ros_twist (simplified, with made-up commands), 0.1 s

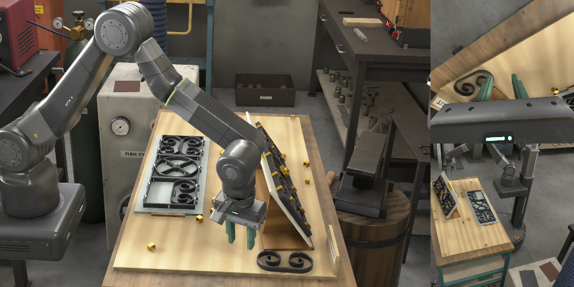R 611 -175 82, 7 17 -98, -91 42 0, 38. Base. Camera 577 -1251 858, -3 90 -44, 100 4 3

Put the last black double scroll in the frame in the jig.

twist: {linear: {x: 0.158, y: 0.009, z: -0.013}, angular: {x: 0.10, y: -0.04, z: 0.71}}
gripper: {position: 0.038}
cmd_vel: {linear: {x: 0.000, y: 0.000}, angular: {z: 0.00}}
